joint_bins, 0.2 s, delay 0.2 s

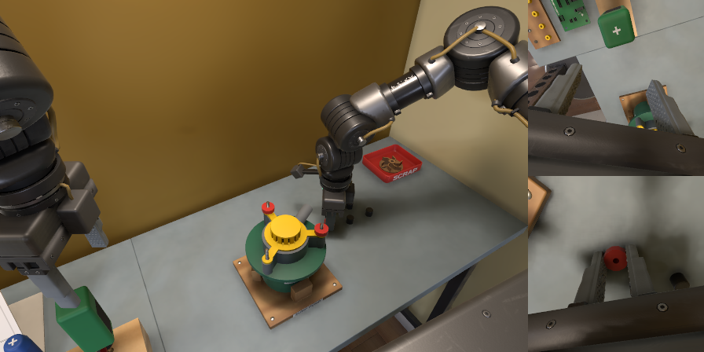R joints 109 10 -126 99 -55 14 -60, 521 -117 815, 0 0 -100, 84 -55 0, 23. L joints 157 45 -129 123 -80 44 40, 386 345 1094, 0 0 -100, 90 -43 0, 74. Torso joints 628. Camera 70 231 1432, 71 -29 -65, -41 -91 -4

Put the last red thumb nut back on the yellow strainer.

143 130 133 132 123 142 114 0 128 128 128 128 128 128 128 172 128
